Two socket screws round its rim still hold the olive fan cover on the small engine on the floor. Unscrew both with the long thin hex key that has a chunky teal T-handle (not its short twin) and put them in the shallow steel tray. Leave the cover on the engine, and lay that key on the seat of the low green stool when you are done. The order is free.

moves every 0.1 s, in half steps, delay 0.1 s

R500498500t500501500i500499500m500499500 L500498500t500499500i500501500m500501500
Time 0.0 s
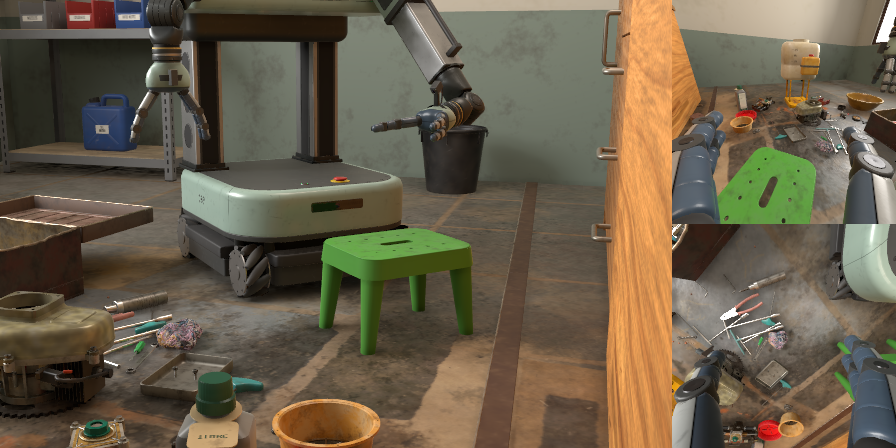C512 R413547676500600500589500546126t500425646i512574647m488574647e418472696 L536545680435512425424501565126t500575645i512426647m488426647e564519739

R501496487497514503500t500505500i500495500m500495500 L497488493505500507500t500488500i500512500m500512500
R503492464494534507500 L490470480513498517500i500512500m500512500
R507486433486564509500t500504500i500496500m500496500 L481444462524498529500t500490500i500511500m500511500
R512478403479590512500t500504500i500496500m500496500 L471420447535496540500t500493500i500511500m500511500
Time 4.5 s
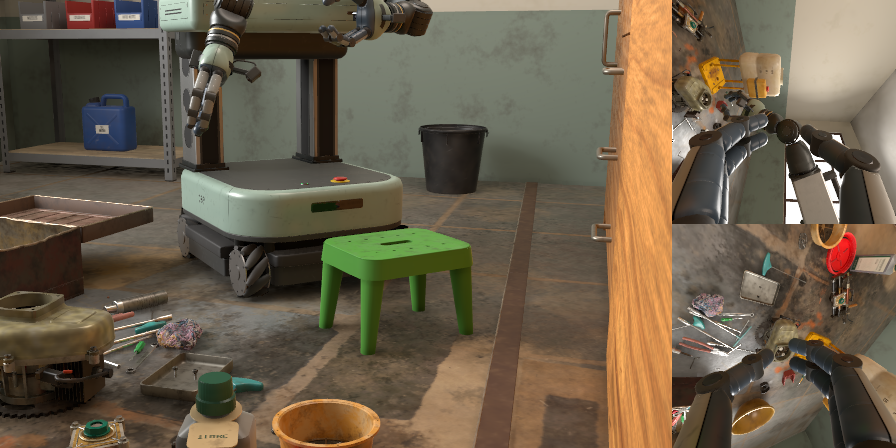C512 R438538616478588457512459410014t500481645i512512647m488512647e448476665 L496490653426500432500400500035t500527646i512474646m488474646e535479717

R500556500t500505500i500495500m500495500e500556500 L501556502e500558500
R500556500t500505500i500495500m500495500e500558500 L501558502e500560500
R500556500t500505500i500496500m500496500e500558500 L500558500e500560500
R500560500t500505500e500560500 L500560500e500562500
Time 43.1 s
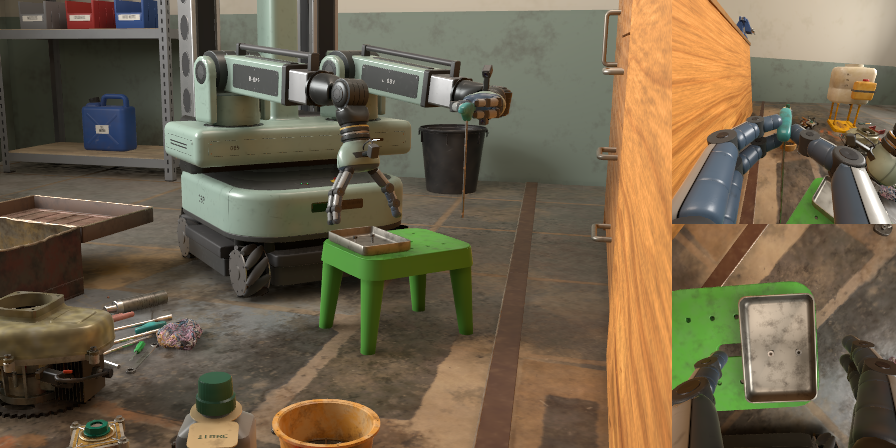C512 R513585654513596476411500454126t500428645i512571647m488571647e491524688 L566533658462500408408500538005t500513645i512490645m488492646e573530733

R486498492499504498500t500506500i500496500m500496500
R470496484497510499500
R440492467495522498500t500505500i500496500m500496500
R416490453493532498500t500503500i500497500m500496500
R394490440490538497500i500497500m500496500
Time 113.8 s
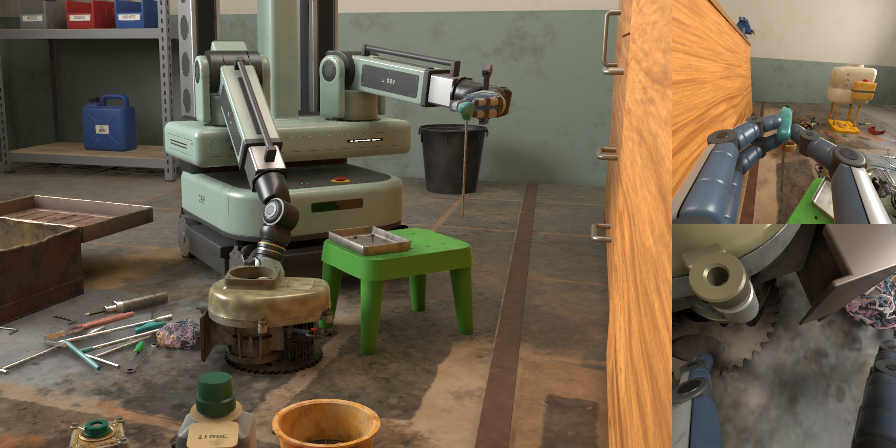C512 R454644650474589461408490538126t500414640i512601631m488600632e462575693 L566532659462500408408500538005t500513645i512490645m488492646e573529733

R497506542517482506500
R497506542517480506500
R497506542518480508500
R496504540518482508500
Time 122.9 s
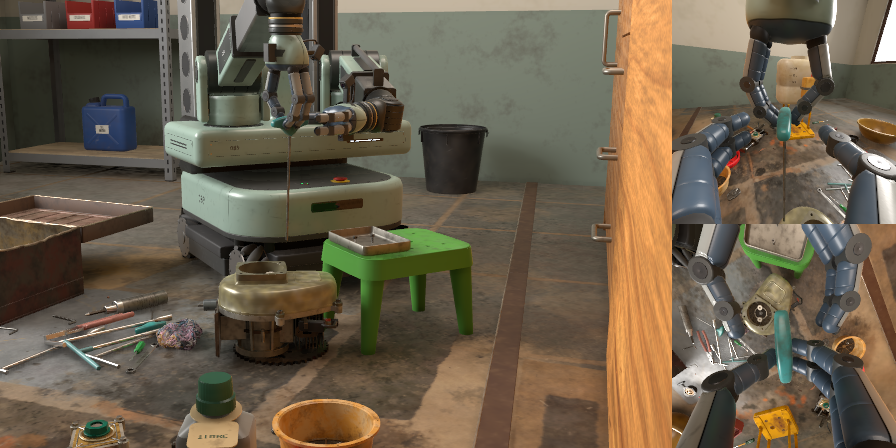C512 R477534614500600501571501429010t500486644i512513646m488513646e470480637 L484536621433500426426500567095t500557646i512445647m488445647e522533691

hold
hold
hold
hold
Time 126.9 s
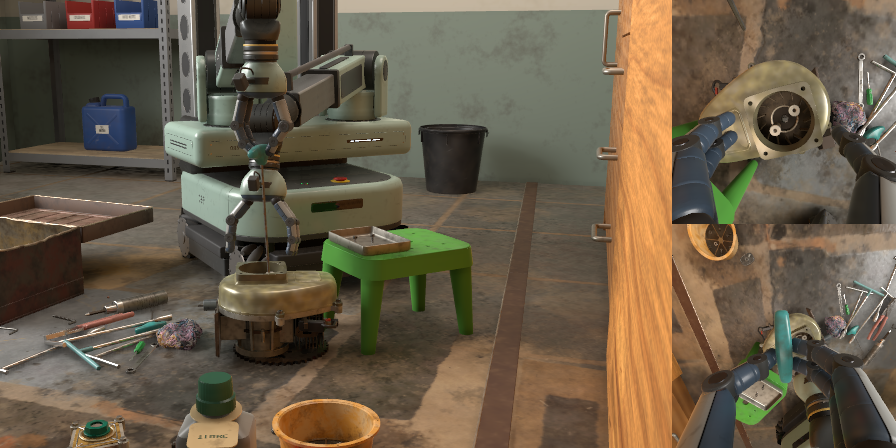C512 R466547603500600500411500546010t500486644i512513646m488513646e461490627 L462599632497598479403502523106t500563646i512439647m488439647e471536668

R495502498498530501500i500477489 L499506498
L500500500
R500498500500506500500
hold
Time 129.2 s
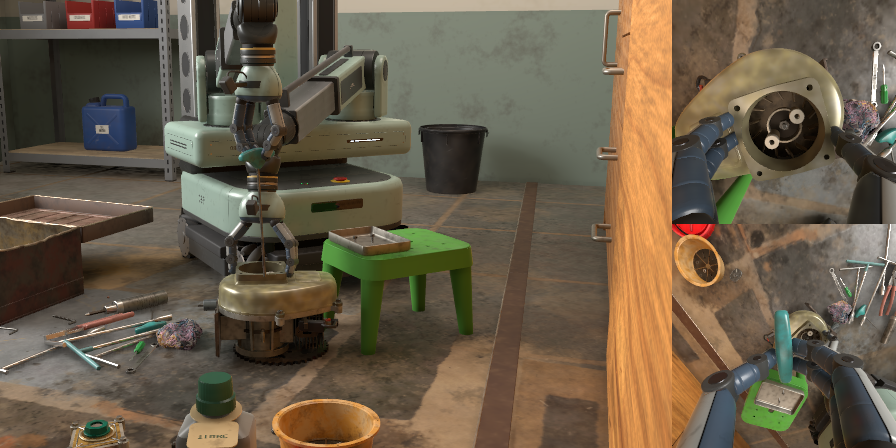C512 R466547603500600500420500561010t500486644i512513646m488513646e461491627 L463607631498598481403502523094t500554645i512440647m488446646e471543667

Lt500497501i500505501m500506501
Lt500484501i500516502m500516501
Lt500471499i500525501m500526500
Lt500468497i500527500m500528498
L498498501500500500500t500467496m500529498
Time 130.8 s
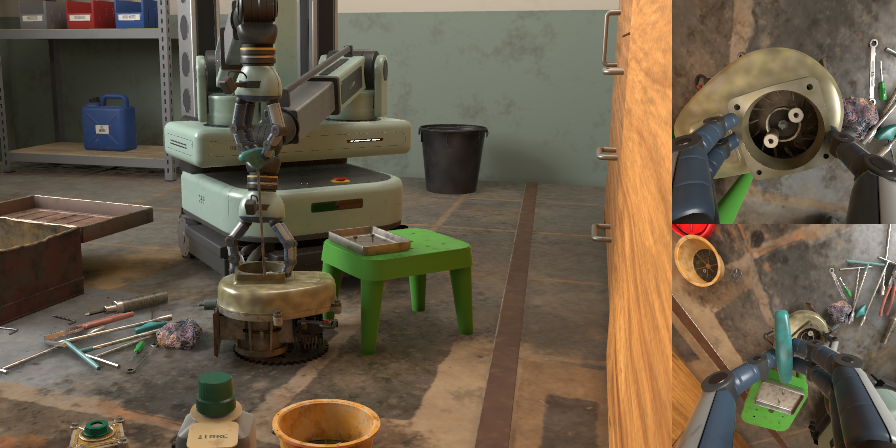C512 R466547603500600500420500561010t500486644i512513646m488513646e461491627 L462607632497598481404502526088t500551646i512445647m488448647e471543667

R497506503 L484498504500520500500
R496510506501500504500 L485498506500520500500i500524500m500531497
R494512507 L485498506500518500500
R494514507503500503500 L483498506500518500500
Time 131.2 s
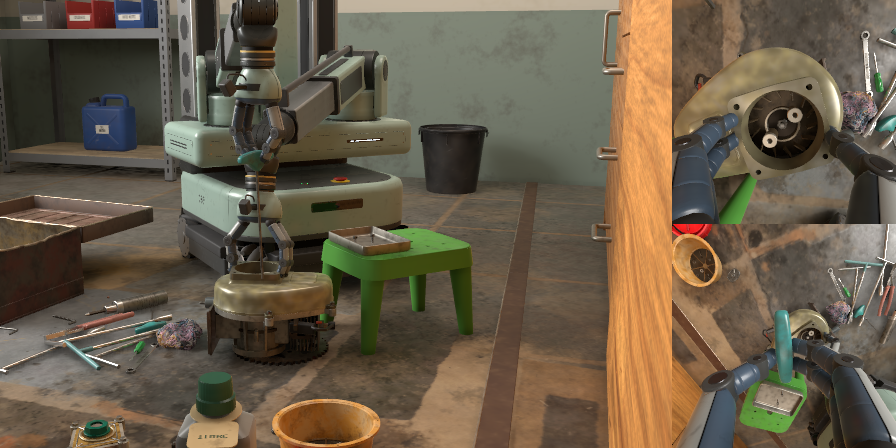C512 R465549604499600500420499561010t500486644i512513646m488513646e461492627 L460607632495598481406502535088t500551646i512445647m488447647e470543667

R494514507503500503500 L483498506500516500500
R493514505503500503500 L483498506500516500500
R495510504t500526486i500476488 L485498506500514500500
R497506503501500502500
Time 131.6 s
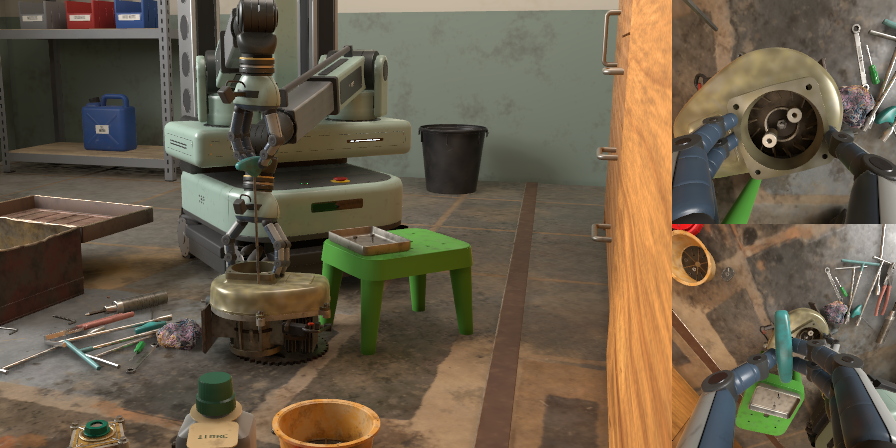C512 R464552605497600502420496561010t500486644i512513646m488513646e461495627 L459607632494598482410502544088t500550646i512445647m488447647e470543667

L490498506500506500500
hold
hold
hold
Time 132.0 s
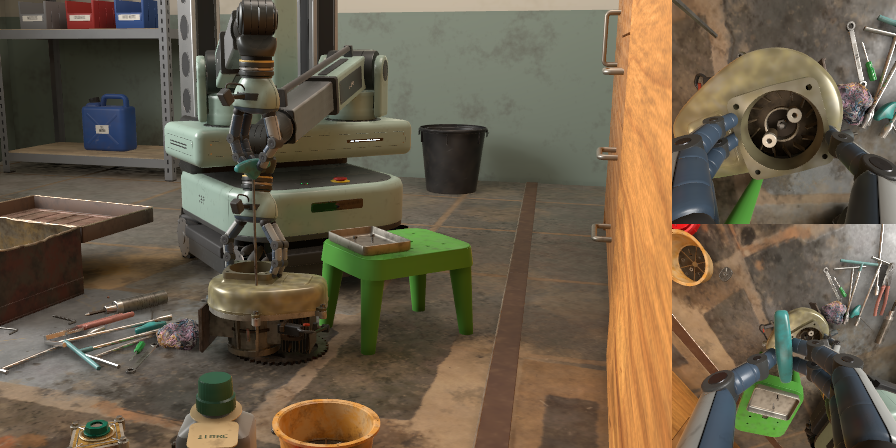C512 R464552605497600502420496561010t500486644i512513646m488513646e461495628 L458607633493598482411502546088t500550646i512445647m488447647e469543667

R500510500 L495500504
R502526499 L495502504
R500540500500502500500 L496504501
R499548503 L496508501
R500544504 L496510501
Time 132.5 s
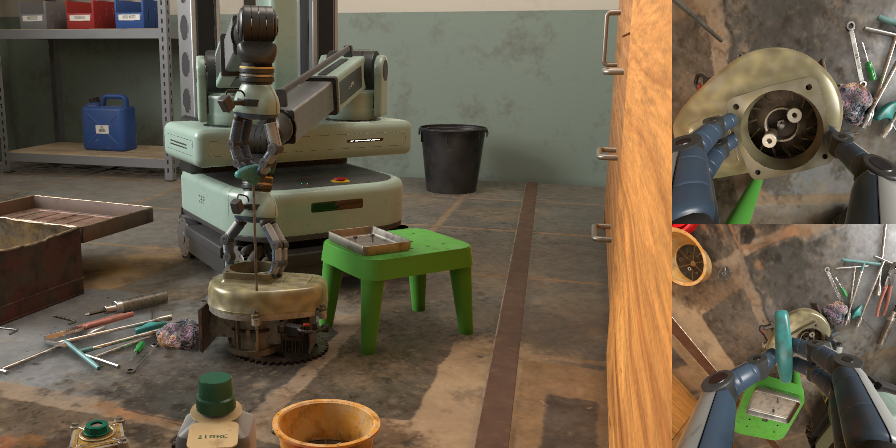C512 R464557605497600503421496561010t500486644i512513646m488513646e461500628 L458607633493598482411502546088t500550646i512445647m488447647e469543667

R500538506 L498512501
R500526506 L498514501
R501516504
L498514501
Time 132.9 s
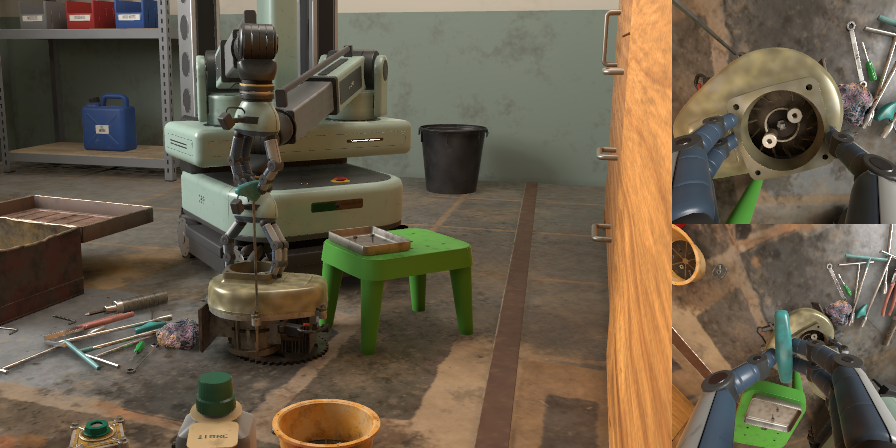C512 R464563606497600502421496561010t500486644i512513646m488513646e461505629 L458607633493598482411502546088t500551646i512445647m488447647e470543667

hold
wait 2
R497500499
R497502499
R496502500
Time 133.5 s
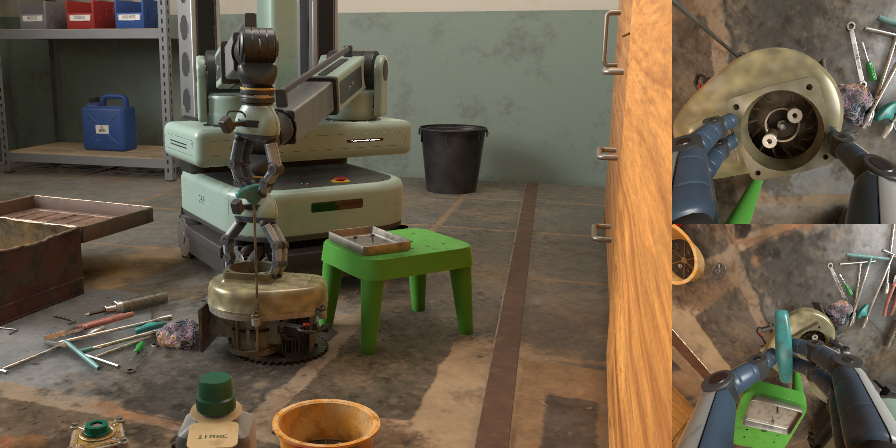C512 R464564606497600502421496561010t500486644i512513646m488513646e461505629 L458607633493598482411502546088t500551646i512445647m488447647e470543667

R497504499
R497502499
hold
hold
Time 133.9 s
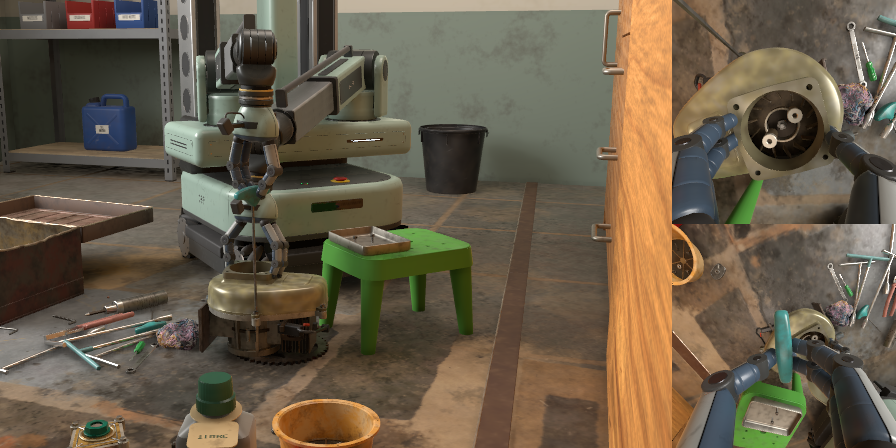C512 R463565606497600502421496561010t500486644i512513646m488513646e460506629 L458607633493598482411502546088t500551646i512445647m488447646e470543667

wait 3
R501502502
R501504502
R500506500
R500506500
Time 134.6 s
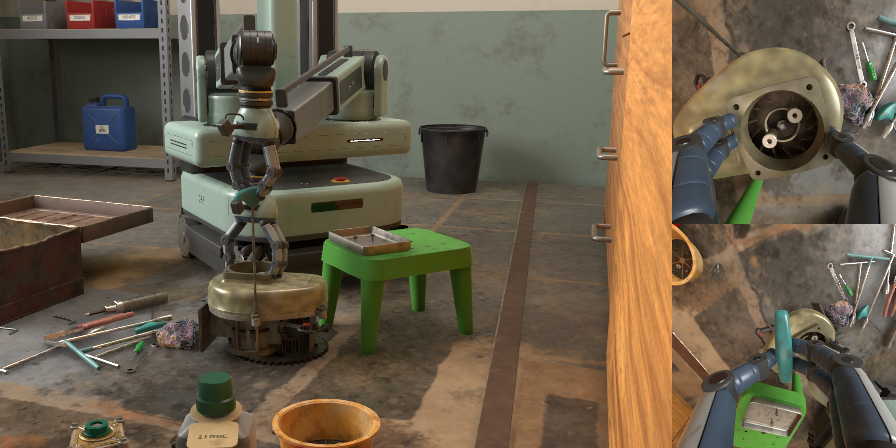C512 R463565606497600502421496561010t500486644i512513646m488513646e460506629 L458607633493598482411502546088t500551646i512445647m488447647e470543667

hold
R500504500
R500502500
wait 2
R500502500500484500500 L498516501500502500500
R498504501500468500500 L498518501500504500500
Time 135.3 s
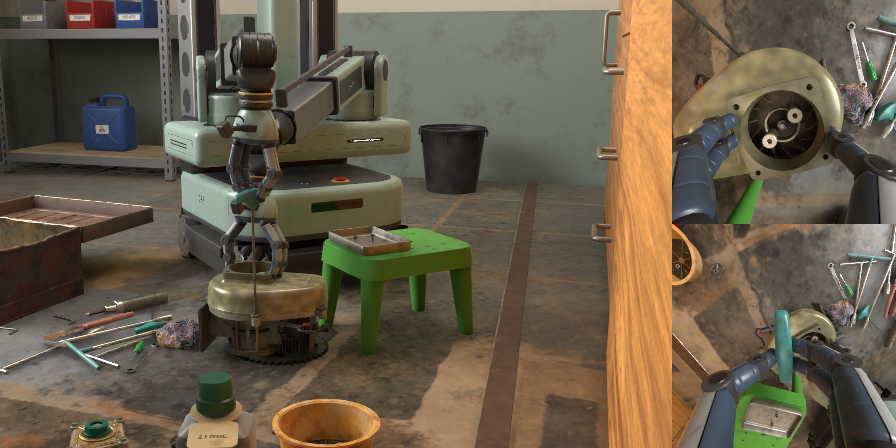C512 R463566606497600502421496561010t500486644i512513646m488513646e460507629 L458607633493598482411502546088t500551646i512445647m488447647e470543667

R498504501500456500500 L498522501
R498504501500452500500 L498524501502506499500i500526500m500530498
R497506499500450500500
R497506499500448500500i500474487m500480491 L498526501502508499500
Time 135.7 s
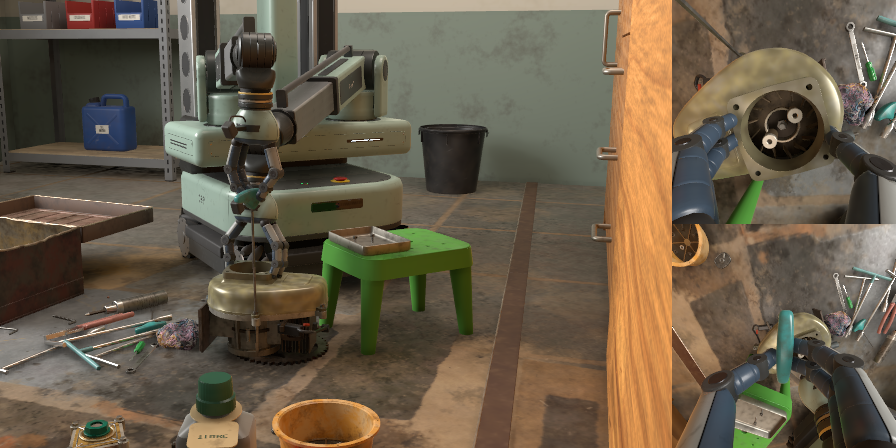C512 R463566606497600502411496545010t500486645i512514646m488512646e460507629 L458607633493598481411502546088t500551646i512445647m488447646e470543667

R499506498500448500500
R499506498500448500500i500472486m500482491 L498524501502508499500
R499506498500446500500 L498524501502510499500
R500506500500448500500i500469485m500484492
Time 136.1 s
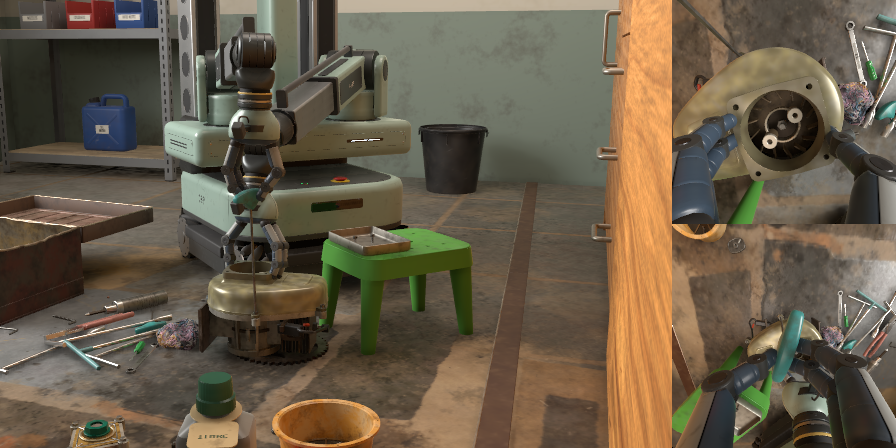C512 R462566606496600500402496520011t500486645i512518647m488510645e460507630 L458607633493598481412502547088t500551646i512445647m488447646e470543667

R500504500500460500500i500470487m500485493
R500504500
hold
hold
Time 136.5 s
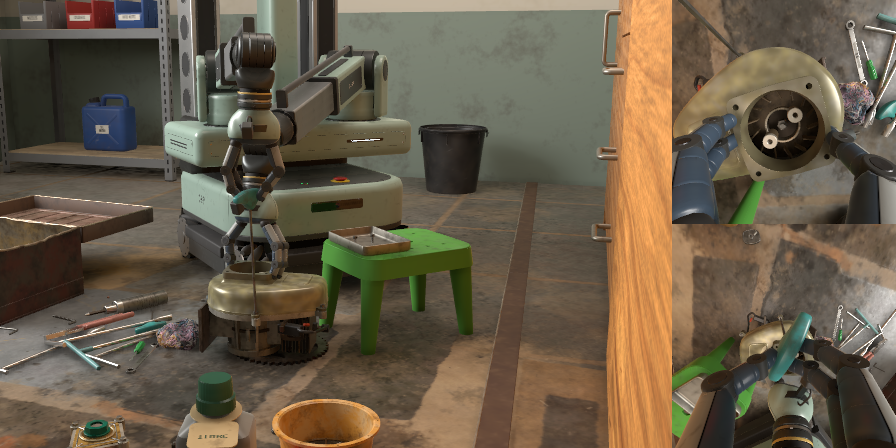C512 R462566606496600499400496500012t500486645i512521648m488509645e460507630 L458608633493598481412503547088t500551646i512445647m488447646e470543667

Ri500467485m500487494
hold
R500506500502482499500 L498524501502510499500
R500506500502470499500 L498524501502514499500
R500506500502456499500 L498524501502516499500
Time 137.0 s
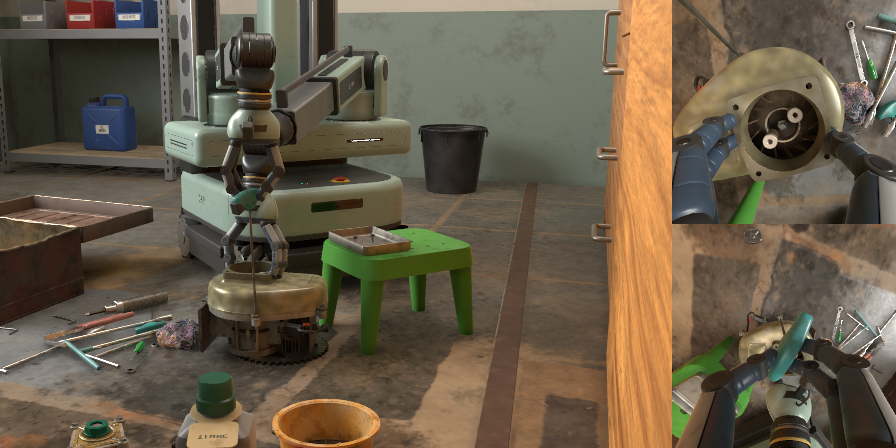C512 R462566606496600499400496498012t500486645i512522648m488509645e460507630 L458608633493598481412503547088t500551646i512445647m488447646e470543668

R499508498500448500500 L498526501502518499500
R499508498500444500500 L498526501502518499500
R499508498500444500500 L498526501502520499500
R501508497502450499500t500527486m500489495 L498526501502520499500
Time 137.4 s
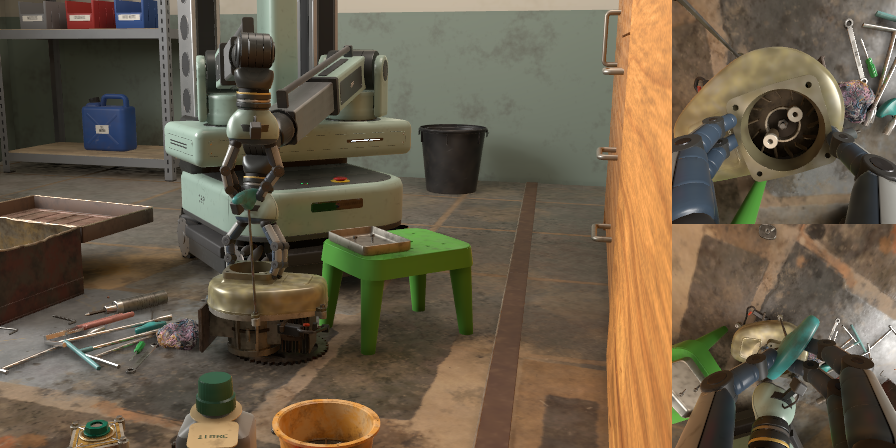C512 R461566605496600498403496477016t500485645i512526648m488509645e459507631 L458608633492598481413503549088t500552646i512445647m488448646e470544668

hold
R502506499
Ri500460483m500490496
R502508499500482500500
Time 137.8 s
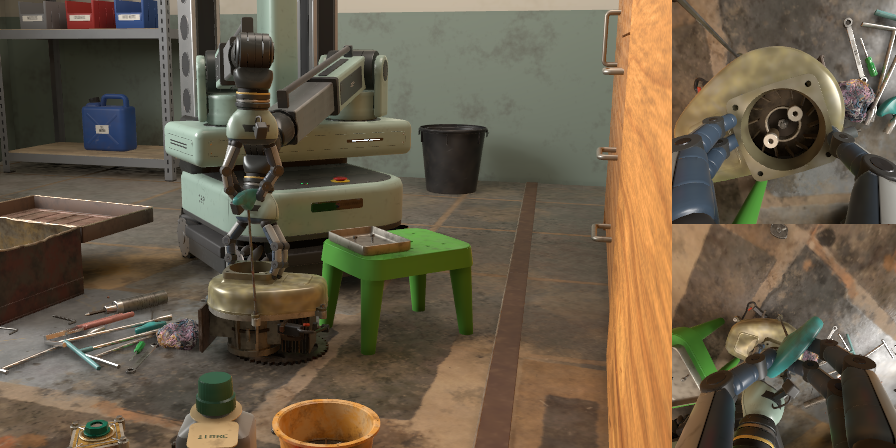C512 R461566605496600498406496466017t500484645i512529649m488509645e459507631 L458608633492598481413503550088t500552646i512445647m488448646e470544668

hold
hold
R504506500500470500500 L497526499504520499500
R505506502500460500500 L497526499504522499500
R505506502500450500500 L497526499502524499500
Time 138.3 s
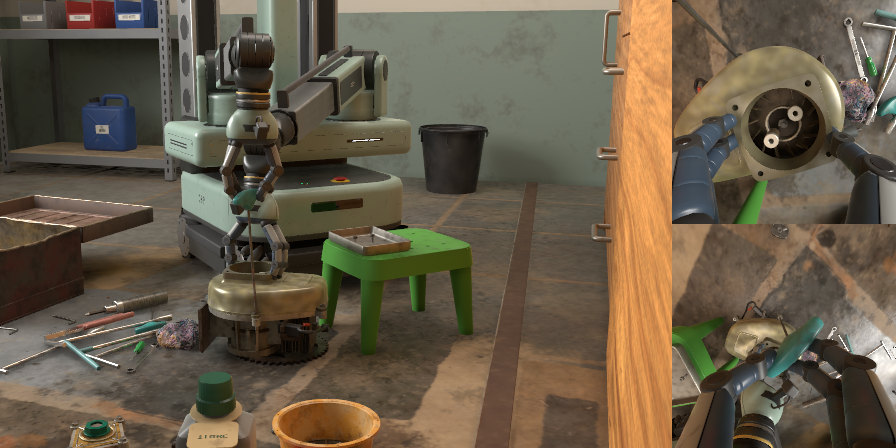C512 R462566605496600498408496462018t500484645i512530649m488509645e459507631 L459608633492598482414503550088t500552646i512445647m488448646e470544667

R505508502500446500500m500492497 L496526500502526499500
R507508502500444500500 L496526500502526499500
R507506502502444499500 L496526500502528499500
R505506502502452499500
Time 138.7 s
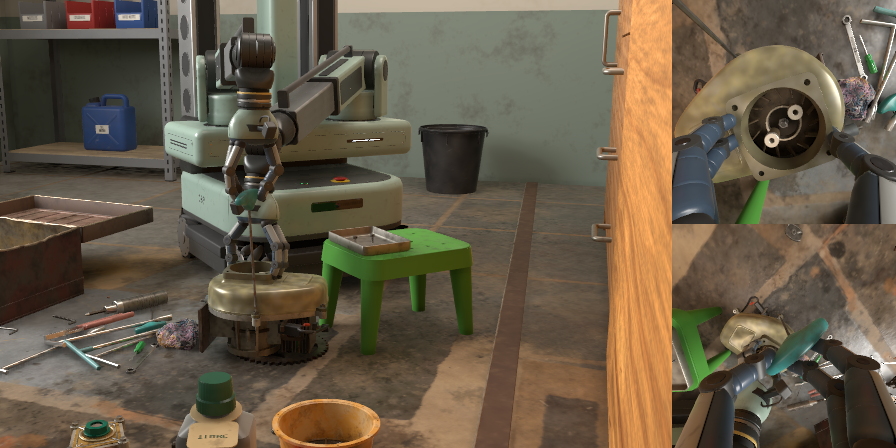C512 R462566606496600497416495446021t500482646i512533649m488509645e460507632 L459608633492598482415503552089t500552646i512444646m488448646e471544668

Rm500493498
Rt500531484m500495498
R504506500
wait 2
R504506500502462499500m500496498
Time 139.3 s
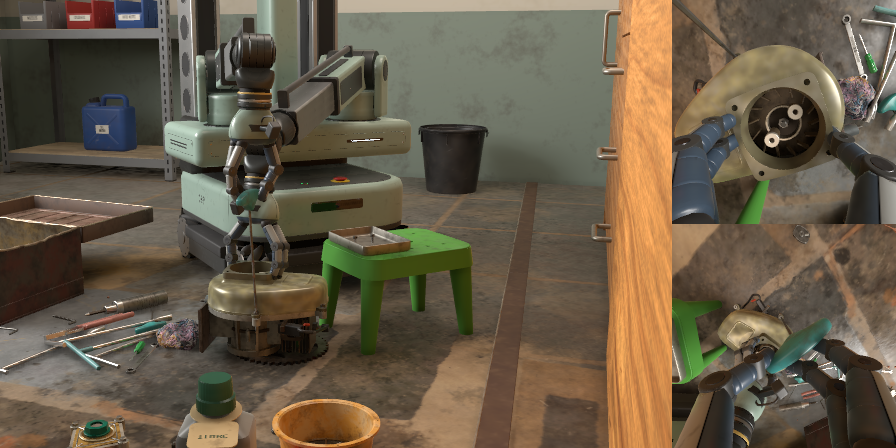C512 R462566606496600497419495442023t500481646i512535649m488508645e460507632 L459608633492598482415503552089t500552646i512444646m488448646e471544668

R503506501502452499500 L496526500502528499500
R503506501502446499500
R503506501502444499500m500497499 L496526500502530499500
R503502501502456499500
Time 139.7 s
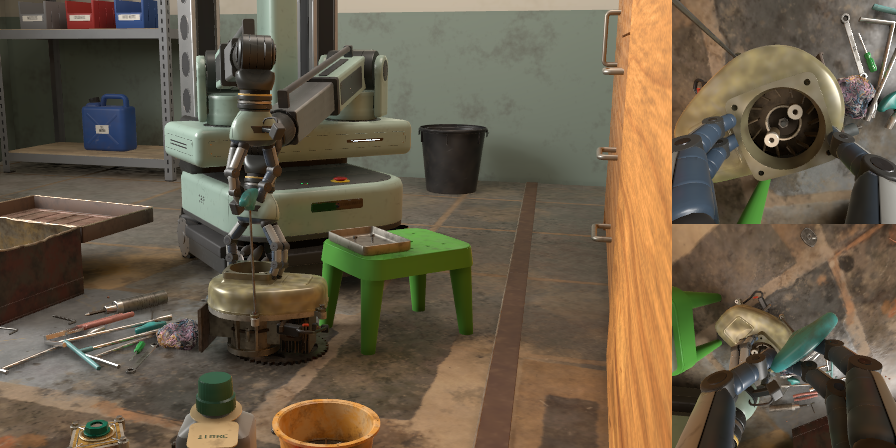C512 R462567606496600497427495432019t500484645i512535649m488507644e460508632 L459608633492598482416503554089t500552646i512445646m488448646e471543667

L496526500
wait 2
Rt500528486i500453482m500499501
hold
R506502500503490497500 L496526500502522499500
